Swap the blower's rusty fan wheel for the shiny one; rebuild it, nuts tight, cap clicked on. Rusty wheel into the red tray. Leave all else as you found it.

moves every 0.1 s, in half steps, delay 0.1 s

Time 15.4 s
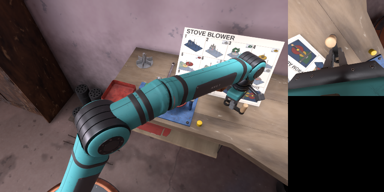C551 R592685377503600495424499435015

R543568490498512496500
R521550494
R504530498
R500514500
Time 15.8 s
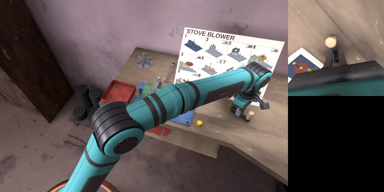C551 R597694375505600494421500439015

hold
hold
R497500500502500501519
hold
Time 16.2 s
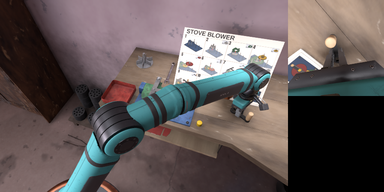C551 R597695375505600494421500439029

hold
hold
R497492500
R494470501500504500500
